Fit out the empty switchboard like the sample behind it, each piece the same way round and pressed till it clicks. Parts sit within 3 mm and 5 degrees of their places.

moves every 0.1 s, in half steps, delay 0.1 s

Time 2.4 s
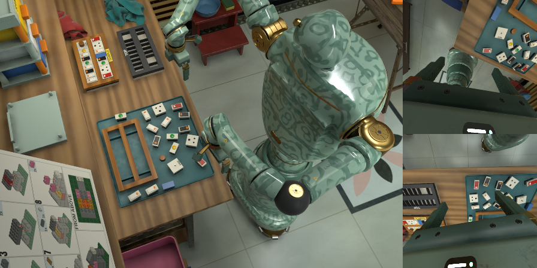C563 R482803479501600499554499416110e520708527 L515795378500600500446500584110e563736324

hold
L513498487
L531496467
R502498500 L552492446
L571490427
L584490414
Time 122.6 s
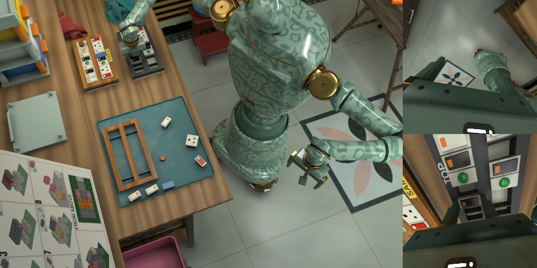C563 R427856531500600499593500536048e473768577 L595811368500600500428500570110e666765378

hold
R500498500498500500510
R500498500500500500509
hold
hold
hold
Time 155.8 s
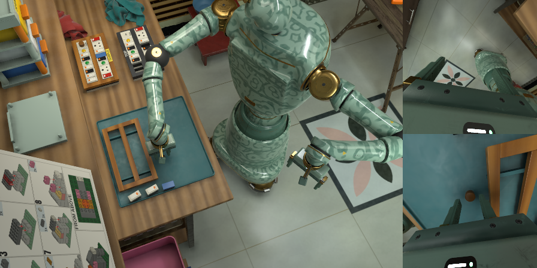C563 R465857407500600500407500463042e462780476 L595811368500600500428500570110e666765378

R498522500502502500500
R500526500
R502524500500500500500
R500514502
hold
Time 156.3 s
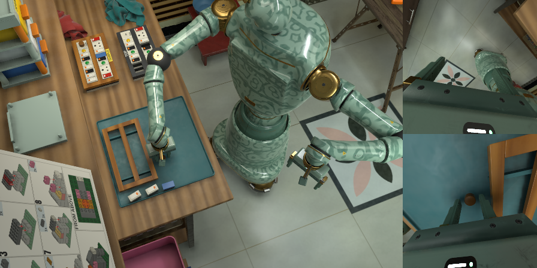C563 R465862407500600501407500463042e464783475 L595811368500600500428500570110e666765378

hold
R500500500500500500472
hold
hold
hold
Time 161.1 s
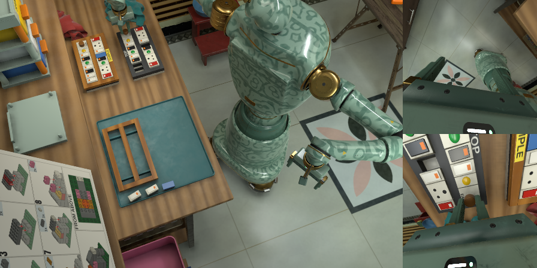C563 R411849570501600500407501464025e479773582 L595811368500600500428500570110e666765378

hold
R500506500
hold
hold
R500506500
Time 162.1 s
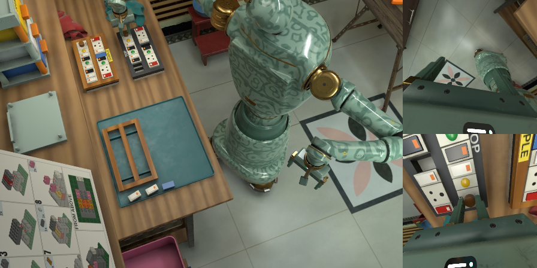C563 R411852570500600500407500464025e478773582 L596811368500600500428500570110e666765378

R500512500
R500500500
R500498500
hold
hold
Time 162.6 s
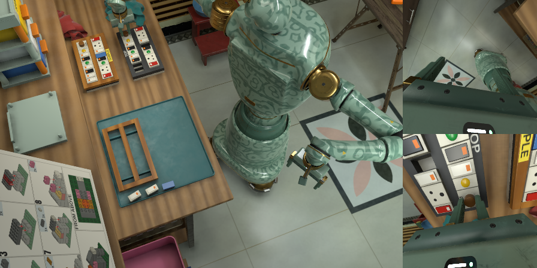C563 R411852570500600500407500464025e479773582 L595811368500600500428500570110e666765378

hold
R500498500500500500513
hold
hold
hold
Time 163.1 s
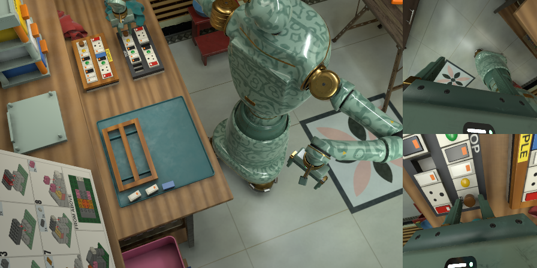C563 R411852570500600499407500464038e479773582 L595811368500600500428500570110e666765378

R502498500
R502484500
R502470500
R500460500
R500458500e508500508
R500466500e506502504
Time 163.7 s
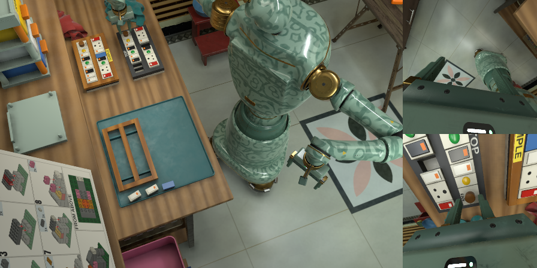C563 R411846570500600500407500464038e480772583 L595811368500600500428500570110e666765378

R500478500
R500490500
hold
hold
B501501501
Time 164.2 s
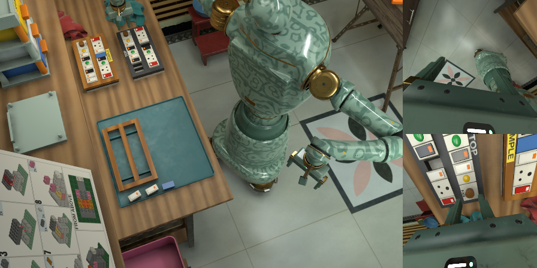C563 R411841570500600500407500464038e481772584 L595811368500600500428500570110e666765378

B505504502
R502498500 B511509504
B517513506
B522517508
B525520509
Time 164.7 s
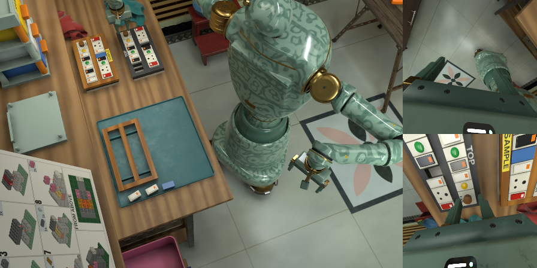C563 R410841563500600499407500463038e480772577 L596811363500600500427500569110e667765374

B528522510
B530523510
B531524511
B530524511
B528522510
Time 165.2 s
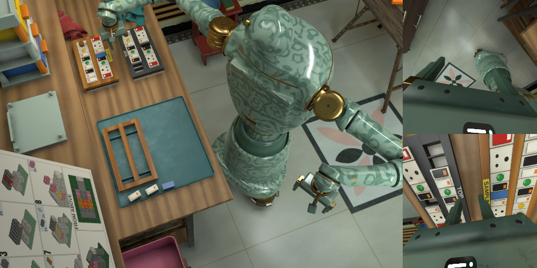C563 R406841540500600500409500460038e475772554 L599811346500600500425500566110e669765358

B526520509
B522517508
B517513506
B512509504
B506505502
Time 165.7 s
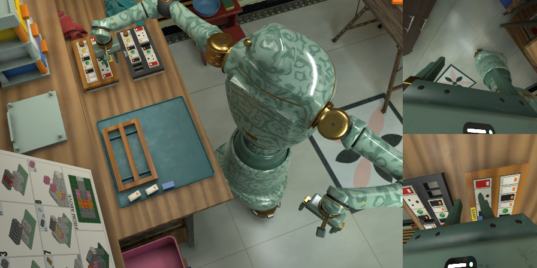C563 R403841514500600500410500456038e471772534 L602811328500600500423500564110e672765344

hold
hold
hold
hold
R502498496500500500518
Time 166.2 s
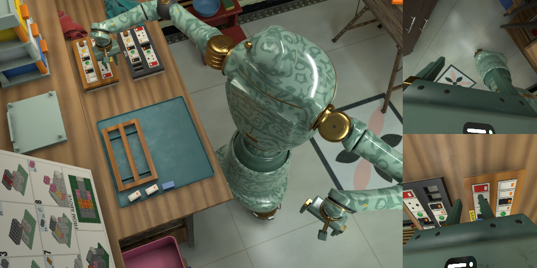C563 R402841512500600500410500456038e471772532 L603811326500600500423500563110e672765342

R507500476
R512500450500498500500
R517498421
R522498401500498500500
R527500387500496500500
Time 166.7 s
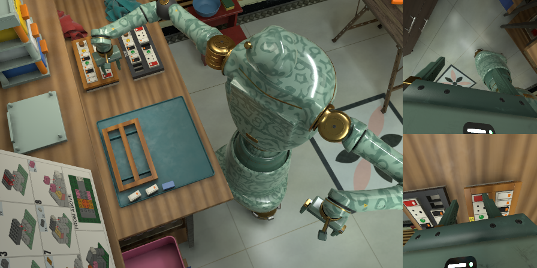C563 R405841502500600500411500455056e470772531 L602811326500600500423500563110e672765342

R529500383
R529498381498496500500
R527498381
R527500381500498500500
R529500381500496502500
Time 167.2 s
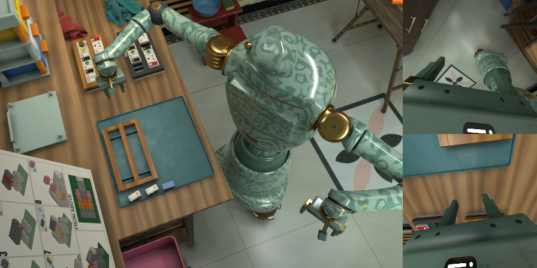C563 R412841471500600500412500453056e461770522 L603811326500600500423500563110e672765342

R529498381
R529498381498496500500e455486424
R529498381e458488412
R527496381498498500500e464488410
R529500383500496500500
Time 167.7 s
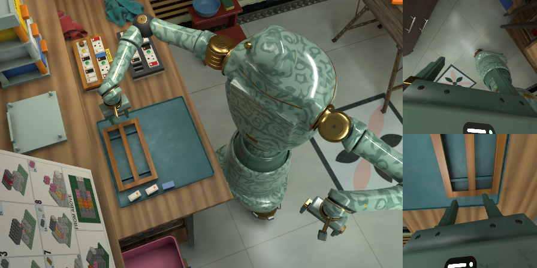C563 R420841438500600500413500450056e449768502 L602811326500600500423500563110e672765342

R527500383
R529500381498496500500
R529498381
R529498383498496502500
R529500383
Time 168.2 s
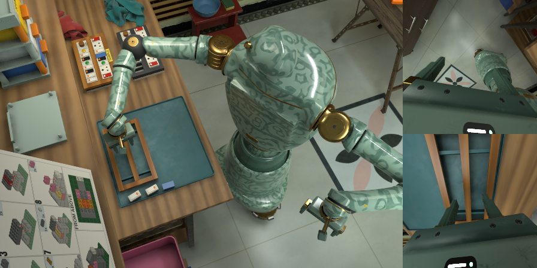C563 R428841406500600500415501448056e443767474 L602811326500600500423500563110e672765342

R529498381500496500500
R527500381
R527512385498496502500
R524526397
R517542429
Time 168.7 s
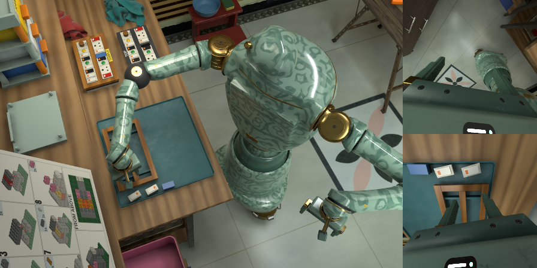C563 R436843374500600501417501445056e449770443 L603811326500600500423500563110e672765342

R508552460
R501546486498498500500
R498530498
R498514502
R498504502500500502500
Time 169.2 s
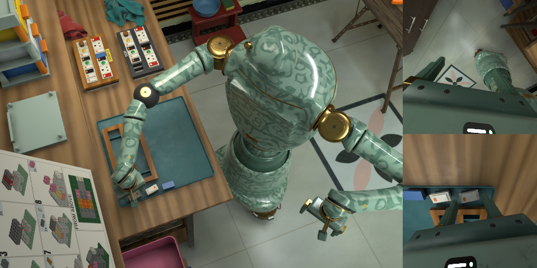C563 R439854363501600500417501444056e456778431 L602811326500600500423500563110e672765342

hold
R500498500
R500500500
R502510502500498500500
R504520504500496500500
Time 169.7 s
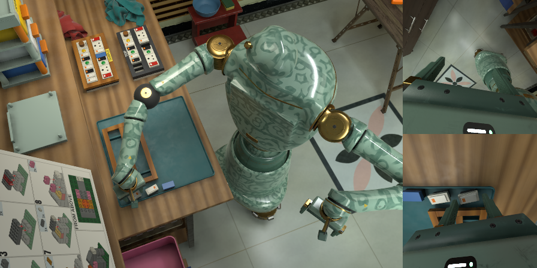C563 R439854363500600500417500444056e456778430 L603811326500600500423500563110e672764343

R502522504
R500518502
R500510500
hold
R500500502
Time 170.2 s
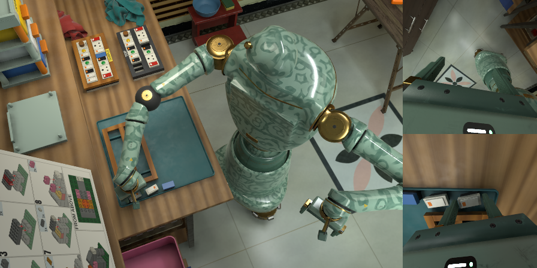C563 R439859364500600500418500443056e457781430 L603811326500600500423500563110e672764342

R500500502500500500481
hold
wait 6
R502498502
hold
R500498502
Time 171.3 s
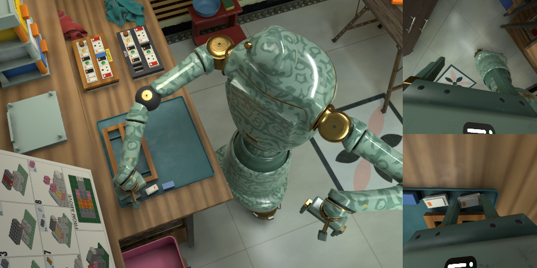C563 R439859364500600500418500443048e457781430 L603811326500600500423500563110e672764342

hold
hold
R500478500
R500454502
R500430510500504500500
R501422522500514500500
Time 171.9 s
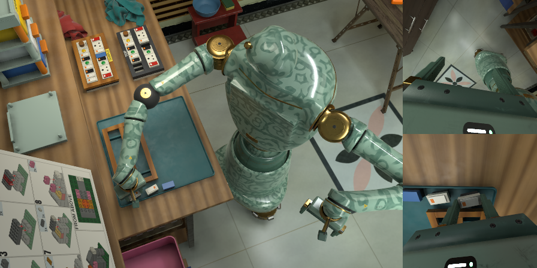C563 R439855364499600500418500443048e455778431 L602811326500600500423500563110e672765342

R498434556498534498500
R496456592498554498500
R493478614500566498500
R493494618500570498500
R495500618500572500500
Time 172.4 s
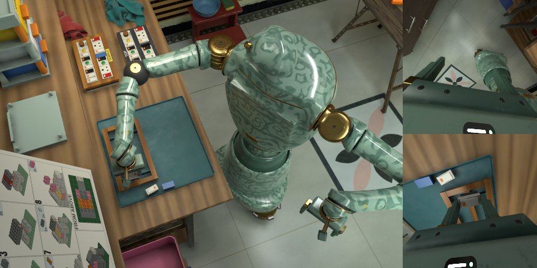C563 R438840382500600499403499476048e446769452 L602811326500600500423500563110e672764343

R495502620500572500500
R495502620500572498500
R493502620500572498500
R493500620502572498500
R493500620502572500500
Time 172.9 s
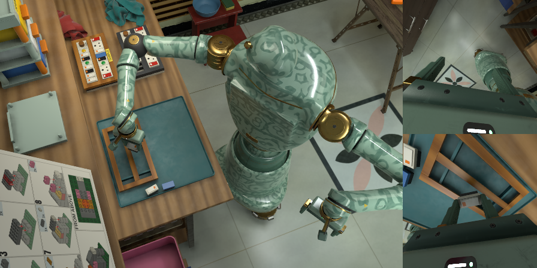C563 R436840413500600499409500541048e444770484 L602811326500600500423500563110e672764343

R495500620500572500500
R495502620500572500500
R493502620500572498500
R493500618500570498500
R495500618502570500500
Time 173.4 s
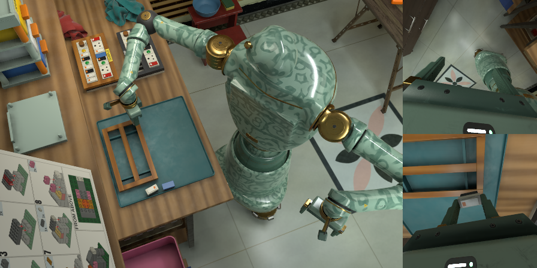C563 R434840445500600499454501589048e455770513 L603811326500600500423500563110e672764343

R495500618502570500500e569502581
R495500618500570500500e575508575
R493500616500570500500e575506565
R495500618502570500500e572504553
R495500618502570500500
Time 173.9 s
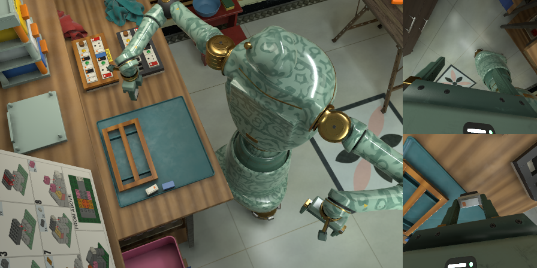C563 R432840477500600499519501598048e474770535 L602811326500600500423500563110e672765343

R493500616500570500500
R493500616500570500500
R495502618502570500500e553508524
R495504614502568500500e549512520
R496512598500558500500e532512511
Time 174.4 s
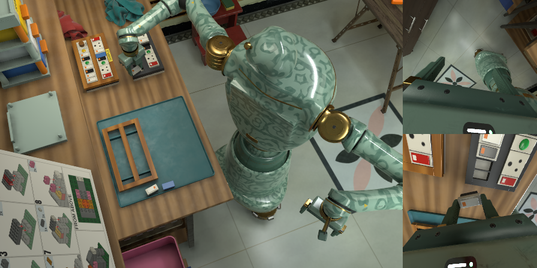C563 R430840508500600500576500565048e492771545 L603811326500600500423500563110e672765343

R497522574500544500500e518518505
R496526540502524500500
R497524514502508500500
hold
R500502498
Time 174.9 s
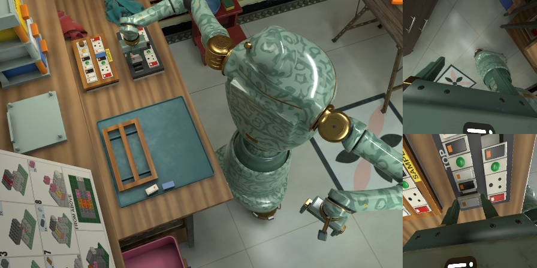C563 R429846525500600500593500536048e497775546 L602811326500600500423500563110e672765342

hold
hold
R500510500498500502500
R498520498496500502500
R498524500
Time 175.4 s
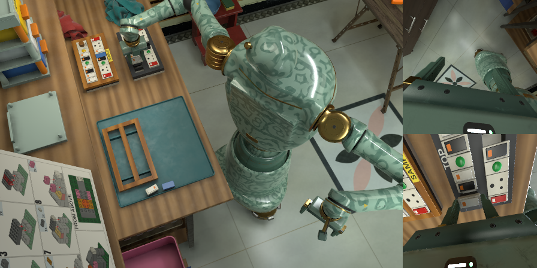C563 R429848525499600499593501536048e497776546 L603811326500600500423500563110e672765342

R498522500
R500514500
hold
hold
hold
R500510500
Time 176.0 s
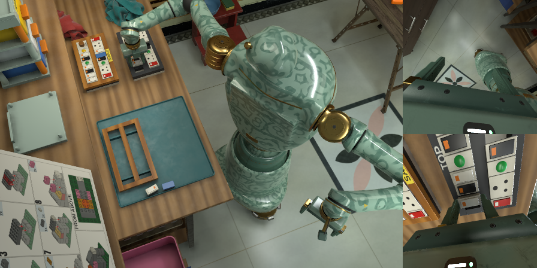C563 R429852525499600498593501536048e496777546 L603811326500600500423500563110e672765342

R500522500
R500528500
R500530500
R500528500
R500528500
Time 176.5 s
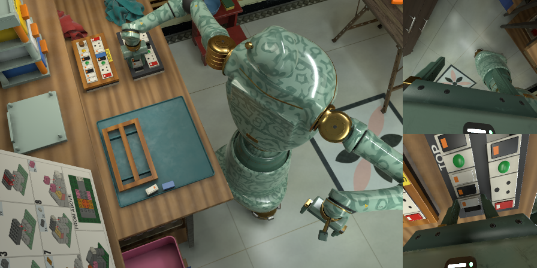C563 R429854525499600498593502536048e495778545 L603811326500600500423500563110e672765342

R500512500e504508500
R500500500e510506502
R500498500
R500496500
hold
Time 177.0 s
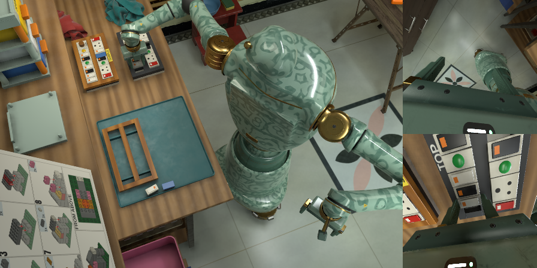C563 R429855525500600499593501536048e495779545 L602811326500600500423500563110e672765342

hold
R500500500500500500500
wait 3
R500500500500500500510
R500500500500500500509
hold
hold
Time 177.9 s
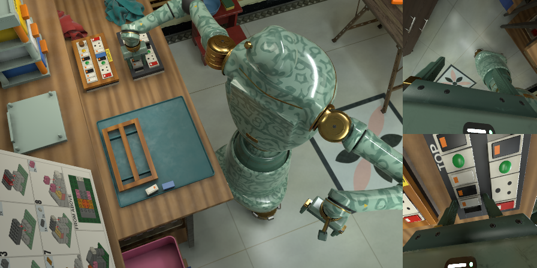C563 R429856524500600498593501536057e495779545 L603811326500600500423500563110e672765343

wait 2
R502476498500498500500
R504454490500494502500
R514452459500474500500
R521462421500452500500e494482500
R529478393500438500500e478486493
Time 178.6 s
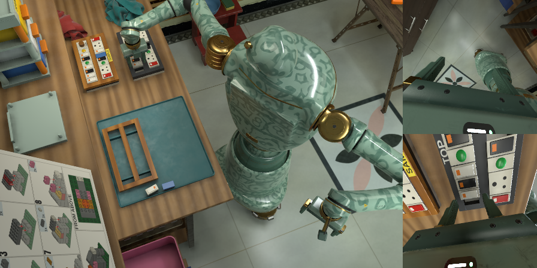C563 R430848521499600498590501544057e496775546 L603811326500600500423500563110e672765342

R533492383500430500500e468490489
R535498379500426498500e453488482
R535500377500426498500e441494473
R533500375500426500500
R533500375500426500500
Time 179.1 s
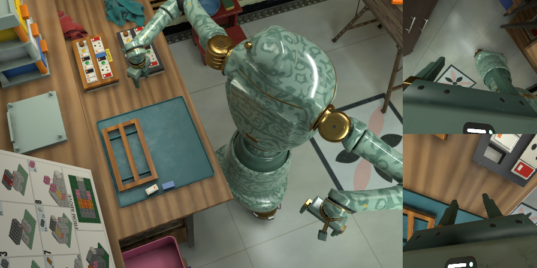C563 R439845490500600499545501589057e486772542 L603811326500600500423500563110e672765342

R535498375498428500500
R535498377498428500500
R535500377500426500500
R533500377500426500500
R533498377500428500500
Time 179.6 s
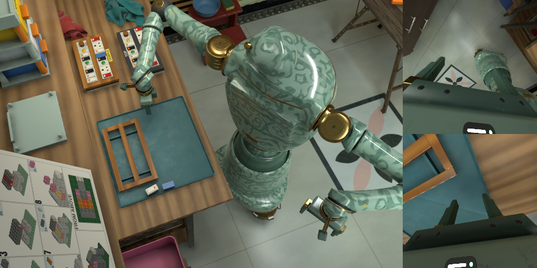C563 R449846457500600500478500598057e463771525 L603811326500600500423500563110e672765342

R535498375500428500500e427492379
R535498375500426500500e439492373
R531498377498428500500e456494368
R535500377498428498500e468494366
R533498377500428500500
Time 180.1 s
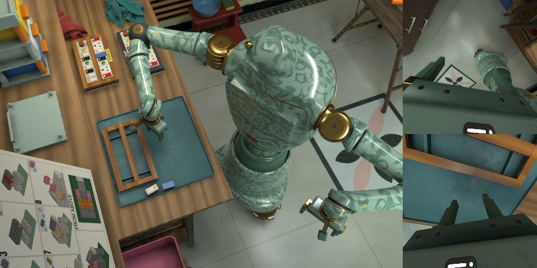C563 R459846424500600501421500562057e446770492 L603811326500600500423500563110e672764342

R533498377500428502500
R533498377498426500500
R533500377498426500500
R531506381498430500500
R524520403500444500500
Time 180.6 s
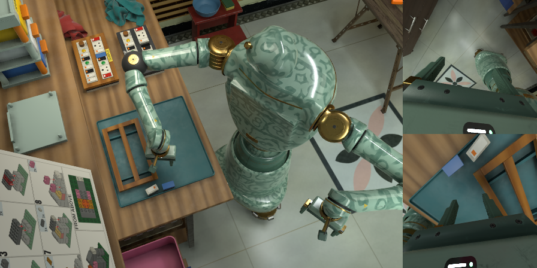C563 R467846394500600501400500504057e445768455 L603811326500600500423500563110e672765342

R517534433500462500500
R507534466498480502500
R500528490
R496514500498500500500
hold
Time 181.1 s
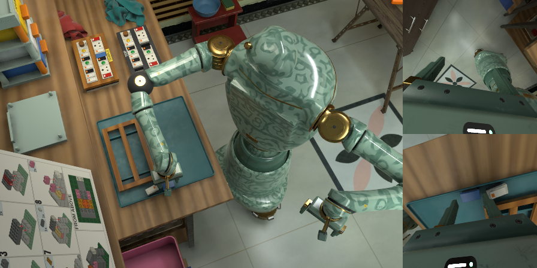C563 R473853375500600501406500466057e451772439 L602811326500600500423500563110e672765342

hold
hold
R500510502500498500500
R502522502500496500500
R502524502
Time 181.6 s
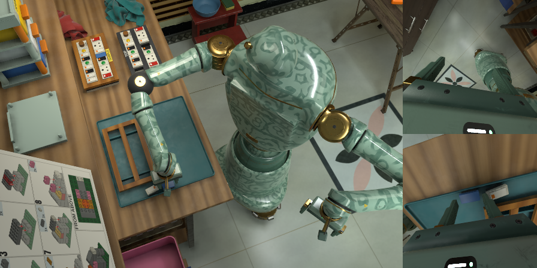C563 R473854375500600500406500466057e451773439 L603811326500600500423500563110e672765342

R500520502
R500512502
hold
hold
R500498500500500500480
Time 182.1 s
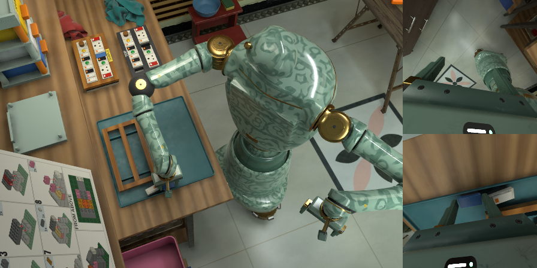C563 R473859376500600500406500465057e451776439 L602811326500600500423500563110e672765342

hold
hold
hold
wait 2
R500478500
R500454502
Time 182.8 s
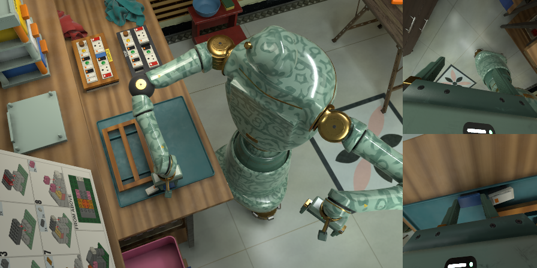C563 R473859375500600500406500465048e451776439 L602811326500600500423500563110e672765342

R498432510500504500500
R495422524500512500500
R484434557500530500500
R472458591500546500500
R465480613500556500500
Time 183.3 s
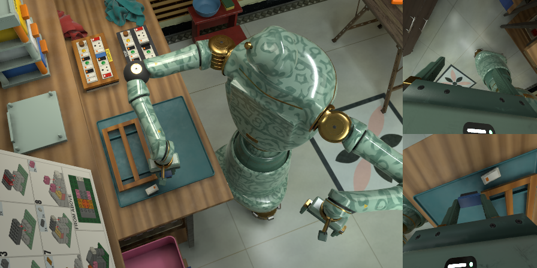C563 R470842384500600500402499480048e447766447 L603811326500600500423500563110e672765342

R465494621500560500500
R465500621500562500500
R467500623502562498500
R469500623502562498500
R469502623500562500500
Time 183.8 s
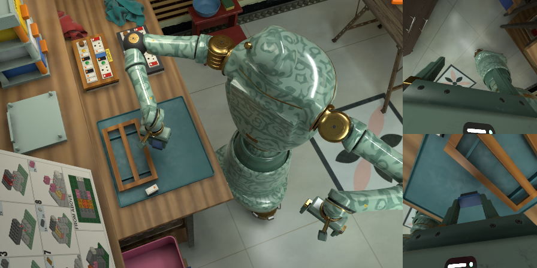C563 R460840416500600500406500535048e444767480 L602811326500600500423500563110e672765343

R471502625500562500500
R471500625502562500500
R473500625502562500500
R475502625502562500500
R475502625502562500500e592520606 Le500498500
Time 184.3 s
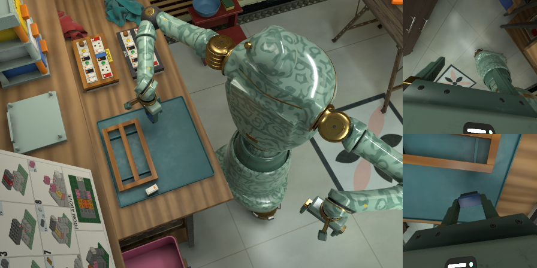C563 R452840448500600499440500580048e457770516 L602811326500600500423500563110e672765343

R475502625502562500500
R477502625502560500500
R478500627502562500500
R478500627502562500500e596508554
R480500627502562500500e590512542
